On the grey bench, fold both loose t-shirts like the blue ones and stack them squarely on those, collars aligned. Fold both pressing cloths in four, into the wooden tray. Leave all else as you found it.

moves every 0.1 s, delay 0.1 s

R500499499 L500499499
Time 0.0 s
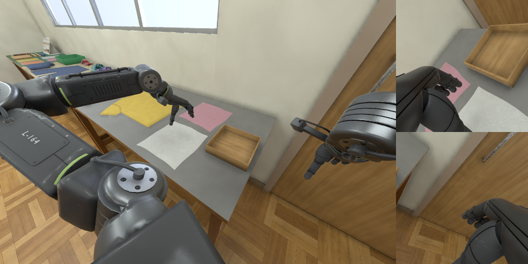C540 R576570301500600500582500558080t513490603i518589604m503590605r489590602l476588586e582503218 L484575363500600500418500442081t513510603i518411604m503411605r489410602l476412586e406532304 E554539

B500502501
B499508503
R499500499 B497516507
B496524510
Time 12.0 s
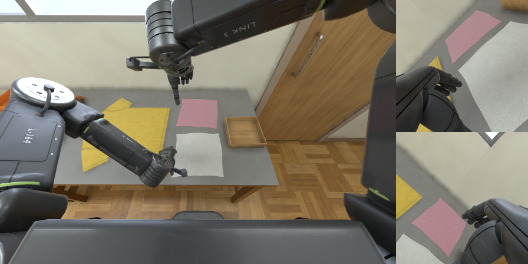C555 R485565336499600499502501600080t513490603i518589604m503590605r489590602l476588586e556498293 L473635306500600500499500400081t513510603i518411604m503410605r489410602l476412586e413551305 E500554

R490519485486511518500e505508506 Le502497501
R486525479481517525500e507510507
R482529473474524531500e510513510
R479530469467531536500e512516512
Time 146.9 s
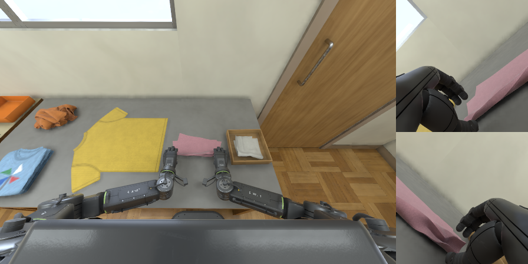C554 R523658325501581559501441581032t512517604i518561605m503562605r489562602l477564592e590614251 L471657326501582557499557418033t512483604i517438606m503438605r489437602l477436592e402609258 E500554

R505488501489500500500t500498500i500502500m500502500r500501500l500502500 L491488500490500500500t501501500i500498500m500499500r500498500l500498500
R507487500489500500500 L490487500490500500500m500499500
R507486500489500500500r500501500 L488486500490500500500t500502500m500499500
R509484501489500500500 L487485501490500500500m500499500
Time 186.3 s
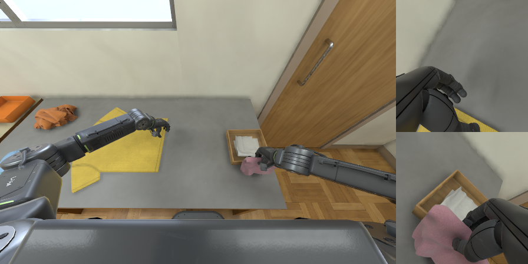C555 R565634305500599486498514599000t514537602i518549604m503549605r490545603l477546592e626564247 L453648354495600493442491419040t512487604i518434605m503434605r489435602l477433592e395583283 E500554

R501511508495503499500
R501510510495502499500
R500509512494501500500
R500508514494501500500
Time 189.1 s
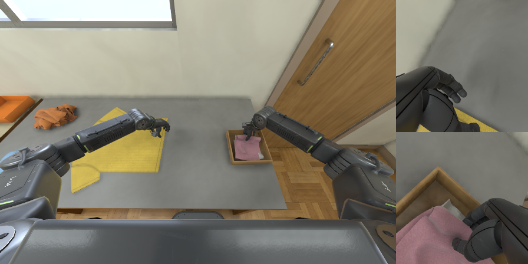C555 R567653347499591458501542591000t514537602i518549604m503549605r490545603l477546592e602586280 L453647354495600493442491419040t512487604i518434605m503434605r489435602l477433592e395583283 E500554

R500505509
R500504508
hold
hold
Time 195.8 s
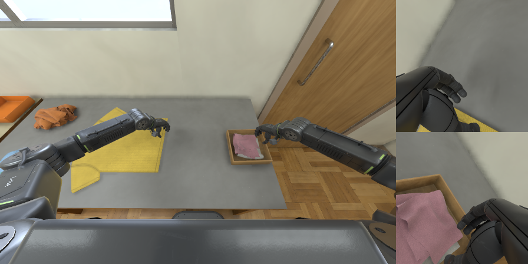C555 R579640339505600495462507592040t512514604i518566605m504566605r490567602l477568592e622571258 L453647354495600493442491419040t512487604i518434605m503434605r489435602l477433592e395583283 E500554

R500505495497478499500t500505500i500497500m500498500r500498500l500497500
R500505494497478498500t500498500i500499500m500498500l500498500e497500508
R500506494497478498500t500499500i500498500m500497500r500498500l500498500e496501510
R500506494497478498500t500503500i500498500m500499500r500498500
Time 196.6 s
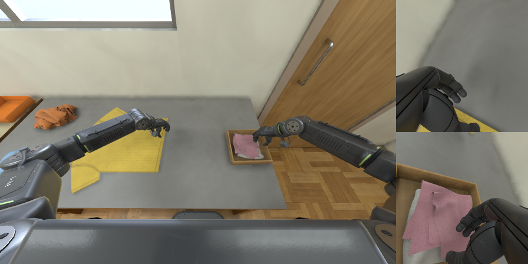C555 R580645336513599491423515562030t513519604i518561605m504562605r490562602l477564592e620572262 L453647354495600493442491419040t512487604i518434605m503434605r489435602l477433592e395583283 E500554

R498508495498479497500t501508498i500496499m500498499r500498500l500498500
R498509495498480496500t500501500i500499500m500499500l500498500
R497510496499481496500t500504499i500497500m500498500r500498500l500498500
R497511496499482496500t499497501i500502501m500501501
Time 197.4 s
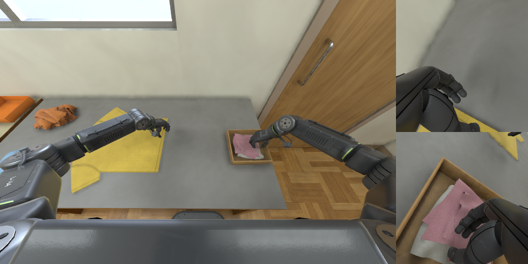C555 R579652334523597495405523521022t513523604i518557605m504558605r490558602l477560592e615578269 L453647354495600493442491419040t512487604i518434605m503434605r489435602l477433592e395583283 E500554

R500512497t500499500
R499511497i500499500
R499509498
R500506498
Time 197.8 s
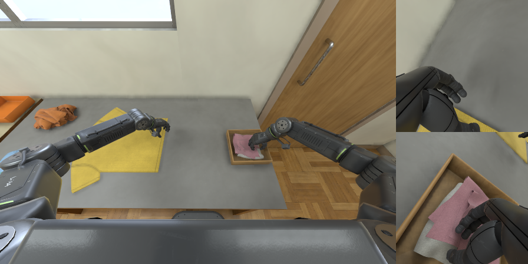C555 R579656333524597495405524518024t513521605i518558605m504557605r490558602l477560592e614579269 L453647354495600493442491419040t512487604i518434605m503434605r489435602l477433592e395583283 E500554

R500503496
R500500495
R499499493
R499499492
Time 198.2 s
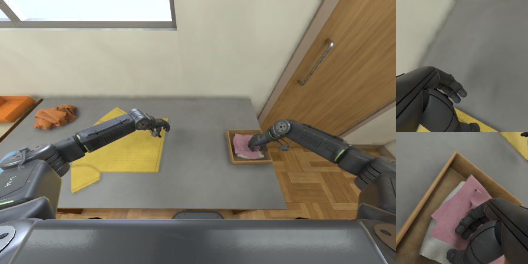C555 R579657332524597495405524518023t513521604i518557605m504557605r490558602l477560592e614580269 L453647354495600493442491419040t512487604i518434605m503434605r489435602l477433592e395583283 E500554

R499500491
R499500491
R499500491
R499499491
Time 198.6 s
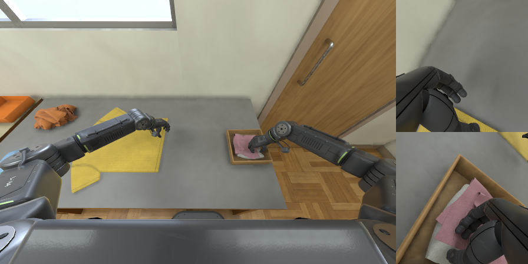C555 R579657330524597495405524518023t513521604i518557605m504557605r490558602l477560592e615579267 L453647354495600493442491419040t512487604i518434605m503434605r489435602l477433592e395583283 E500554

R499499491
R499499491
R499499491
R499500491
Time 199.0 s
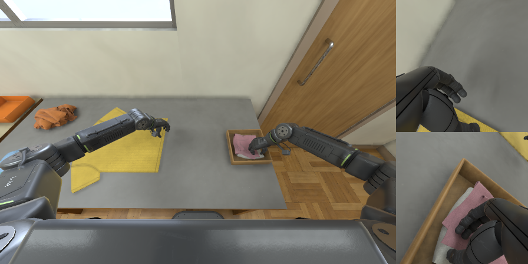C555 R578657327524597495405524518023t513521604i518557605m504557605r490558602l477560592e616578265 L453647354495600493442491419040t512487604i518434605m503434605r489435602l477433592e395583283 E500554

R499500492
R499500493
R499499494
hold
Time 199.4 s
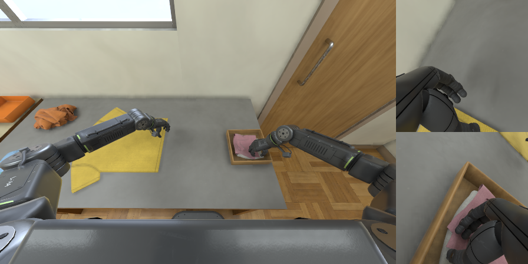C555 R578657325524597495405524518023t513521604i518557605m504557605r490558602l477560592e617578264 L453647354495600493442491419040t512487604i518434605m503434605r489435602l477433592e395583283 E500554

hold
hold
hold
R500496499500499501500t500499500i500501500m500501500r500501500
R499492500501499503500t500497500i500503500m500503500r500502500l500502500
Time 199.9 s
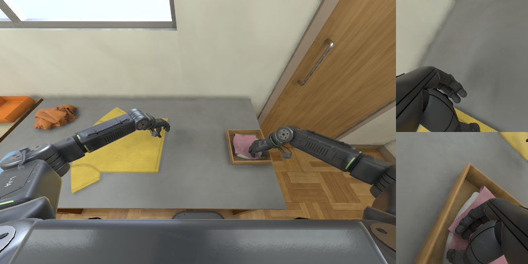C555 R578657324524597495405524518023t513521604i518557605m504557605r490558602l477560592e617577263 L453647354495600493442491419040t512487604i518434605m503434605r489435602l477433592e395583283 E500554

R498488500501498504500
R498487501501498506500r500502500l500502500
R497488502501498507500t500498500i500502500m500502500r500502500l500502500
R496490504501498507500t500498500i500503500m500502500r500503500l500503500
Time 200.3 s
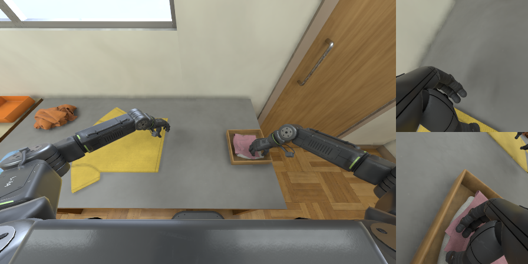C555 R577653325518598497403518516029t513518604i518560605m504561605r490561602l477562592e618576262 L453647354495600493442491419040t512487604i518434605m503434605r489435602l477433592e395583283 E500554

R495493506501498506500t500497500m500503500
R494496508501498506500i500502500r500502500l500502500e496502508
R492499512501498506500t500497500i500502500m500503500r500502500l500502500
R491500516501498506500i500502500r500502500l500502500
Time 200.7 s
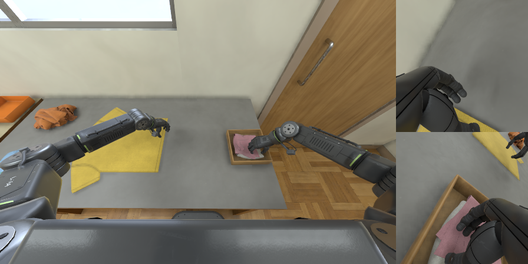C555 R576652327512599498402512514035t512516604i518563605m504563605r490563602l476565592e618576263 L453647354495600493442491419040t512487604i518434605m503434605r489435602l477433592e395583283 E500554

R490500519501498505500t500497500i500503500m500503500r500503500l500503500
R489499520501498505500
R491500519501498505500t500497500i500503500m500503500r500503500l500503500
R492500516501498505500
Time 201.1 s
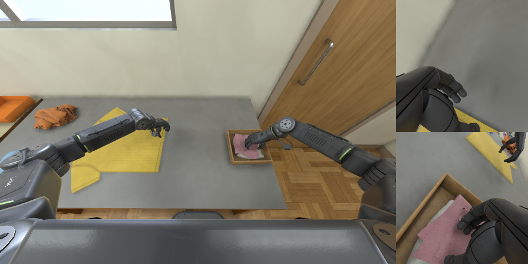C555 R572652334505600499401505512041t512513604i518566605m504567605r490567602l476568592e614580269 L453647354495600493442491419040t512487604i518434605m503434605r489435602l477433592e395583283 E500554

R494501511501498505500t500497500i500502500m500502500r500502500l500502500
R496503507
R498507504i500501500r500501500
R498510502
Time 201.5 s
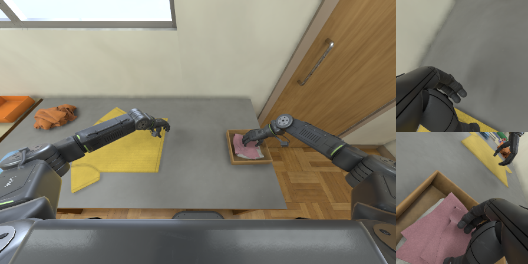C555 R570653337500600500400500510046t512510604i518568605m504569605r489569602l476570592e611582272 L453647354495600493442491419040t512487604i518434605m503434605r489435602l477433592e395583283 E500554

R499513501500500501500
R499514501
R499513500
R499511500501500500500
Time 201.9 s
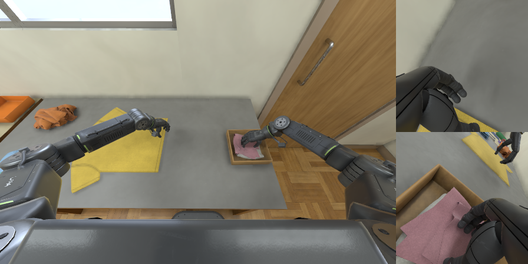C555 R570657338499600499400499510046t512510604i518568605m504569605r489569602l476571592e609584272 L453647354495600493442491419040t512487604i518434605m503434605r489435602l477433592e395583283 E500554

R499507499
hold
R500501499
Rt500501500
hold
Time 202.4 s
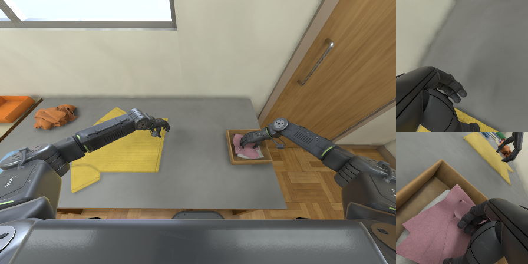C555 R570660338499600500400499510046t512509604i518568605m504569605r489569602l476571592e608586273 L453647354495600493442491419040t512487604i518434605m503434605r489435602l477433592e395583283 E500554

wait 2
R500501499500500501500
R500501498t500503500i500498500m500498500r500498500l501498500
R500501498500500502500t500506500i500497500r500494500l501494500
Rt501512499i500494500m500497500
Rt501517498i500492499m500496499r500495500l500496500
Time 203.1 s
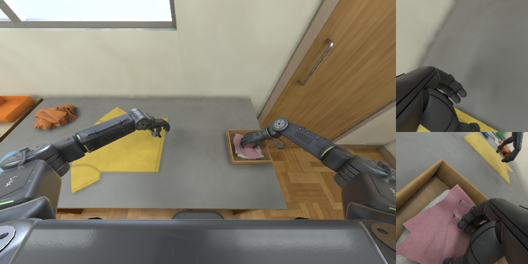C555 R570660338499600500401499510044t512510604i518567605m504567605r489567602l477568592e608586273 L453647354495600493442491419040t512487604i518434605m503434605r489435602l477433592e395583283 E500554

Rt501514498m500496499r500497500l500497500
Rt501507499m500496499r500495500l500495500
R499500499500500500500t500501500i500498500m500497500r500495500l500495500
Rt500499501l500496500
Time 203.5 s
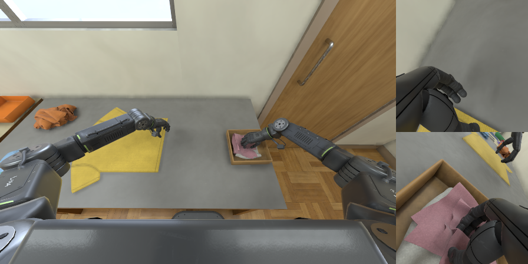C555 R570660338498600500401498510025t513524603i518560604m504563604r490561602l477563592e608586273 L453647354495600493442491419040t512487604i518434605m503434605r489435602l477433592e395583283 E500554

Rt500497501i500501501r500500501l499500500
Rt500494501i500504501m500502501r500505500l500504500
Rt500492501i500505501m500503501r500507500l500507500
Rt500492501i500504500
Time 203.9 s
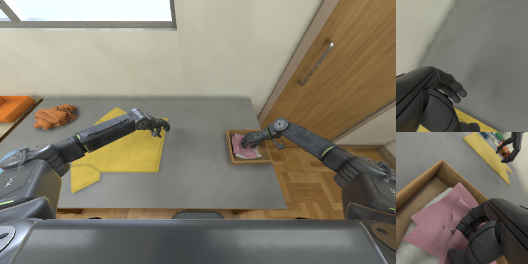C555 R570660338498600500401498510027t513522604i518560605m504562605r489559603l477561592e608586273 L453647354495600493442491419040t512487604i518434605m503434605r489435602l477433592e395583283 E500554

Rt500493501i500503500
Ri500503500
Rt499496500
Rt500501500i500501500r500498500l500498500
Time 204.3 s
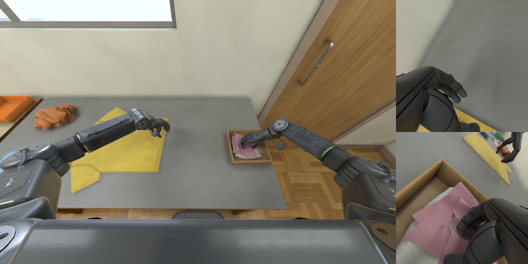C555 R570660338498600500401498510038t513513605i518565605m504564605r489565602l477566592e608586273 L453647354495600493442491419040t512487604i518434605m503434605r489435602l477433592e395583283 E500554

Rt500508499i500497500m500498500r500494500l500494500
Rt501514498i500494499m500497499
Rt501517497i500492499m500496499
Rt501514497i500492499m500496499r500497500l500497500
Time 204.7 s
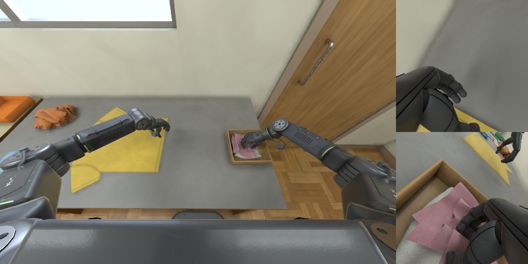C555 R570660338498600500401498510028t513521604i518561605m504562605r489559602l477561592e608586273 L453647354495600493442491419040t512487604i518434605m503434605r489435602l477433592e395583283 E500554

Ri500494499m500496500r500497500l500497500
Rt500506499i500495499m500496500r500496500l500496500
R500500499500500501500t500502500r500496500
Rt500502500i500497500m500497500r500496500l500497500
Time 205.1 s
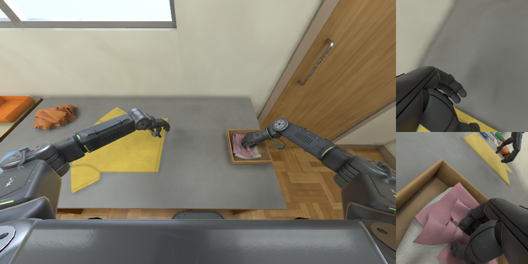C555 R570660338498600500401498510011t514532602i518554604m504557604r489556602l477557592e608586273 L453647354495600493442491419040t512487604i518434605m503434605r489435602l477433592e395583283 E500554

Rt500503500i500497500m500497500r500497500l500497500
Rt500504499i500496500m500497500r500497500
Rt500506498i500495499m500496499r500497500l500497500
Rm500496499r500497500l500497500
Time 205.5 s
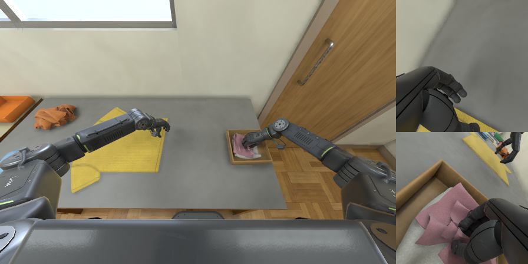C555 R570660338497600500401497510007t514534602i518552604m504554604r489552602l477554592e608586273 L453647354495600493442491419040t512487604i518434605m503434605r489435602l477433592e395583283 E500554

R500499499500500501500t500505498i500496499
hold
Rt500505499i500496499m500498500
Rr500499500l500499500
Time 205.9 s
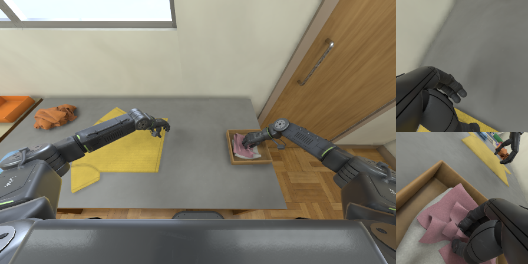C555 R570660338496600500401496510004t514535601i518551604m504552604r489550602l477551592e608586273 L453647354495600493442491419040t512487604i518434605m503434605r489435602l477433592e395583283 E500554

R500500499501500501500i499495499m500497500
Rt500506498r500498500l500498500
Ri499494498
Rt500507497i500494498m500497499r500498500
hold
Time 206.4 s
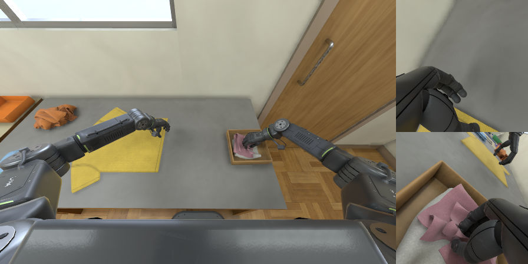C555 R570660338495600501401495510003t514535602i517550604m504551605r489548603l476549592e608587272 L453647354495600493442491419040t512487604i518434605m503434605r489435602l477433592e395583283 E500554

Rm500497499
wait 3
R500497499
R500495498
R500493497
R500491496l500499500
R499492495
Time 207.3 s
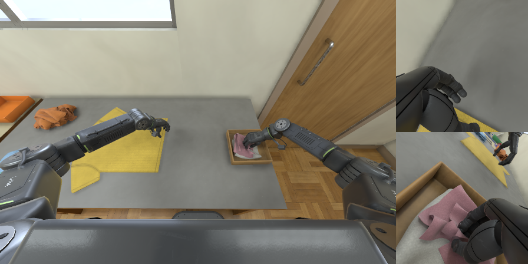C555 R570659338495600501401495510003t514535602i517550604m504551605r489547603l476549592e609586271 L453647354495600493442491419040t512487604i518434605m503434605r489435602l477433592e395583283 E500554

R499493493
R499494491
R499495488
R499497487
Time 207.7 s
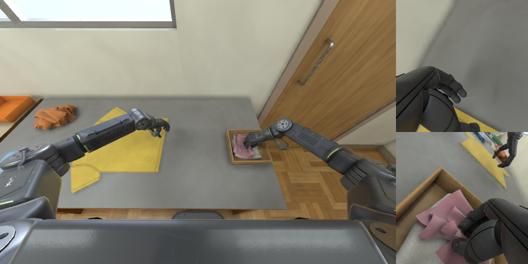C555 R570657336495600501401495510003t514535602i517550604m504551605r489547603l476548592e610585270 L453647354495600493442491419040t512487604i518434605m503434605r489435602l477433592e395583283 E500554

R499498486
R499499487m500497499
R500499487
R499499488e505495496
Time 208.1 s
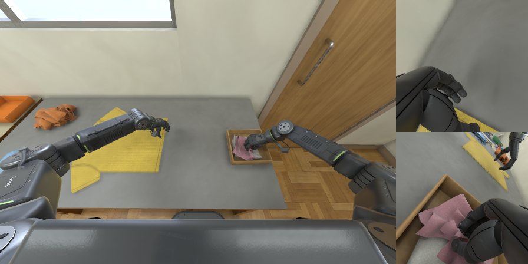C555 R570656332495600501401495510003t514535602i517550604m504551605r489547603l476548592e613583267 L453647354495600493442491419040t512487604i518434605m503434605r489435602l477433592e395583283 E500554

R499499490
R499500491
R499500492
hold
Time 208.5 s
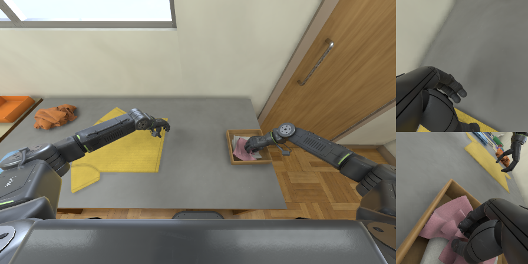C555 R569656328495600501401495510003t514535602i517550604m503550605r489547603l476548592e615582265 L453647354495600493442491419040t512487604i518434605m503434605r489435602l477433592e395583283 E500554

hold
hold
hold
R500499501
R500499503
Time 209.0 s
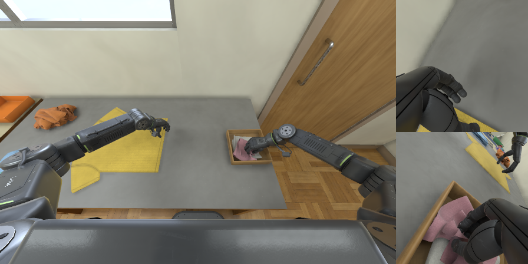C555 R569656328495600501401495510003t514535602i517550604m503550605r489547603l476548592e615582264 L453647354495600493442491419040t512487604i518434605m503434605r489435602l477433592e395583283 E500554

R500498506
R500498507
R499497509
R499498510
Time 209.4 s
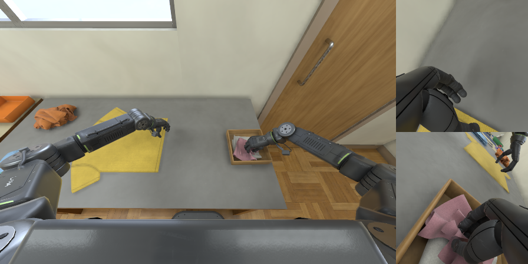C555 R569656330495600501401495510003t514535602i517550604m503550605r489547603l476548592e614582265 L453647354495600493442491419040t512487604i518434605m503434605r489435602l477433592e395583283 E500554

R500498511
R500499512
R499500514
R499501515
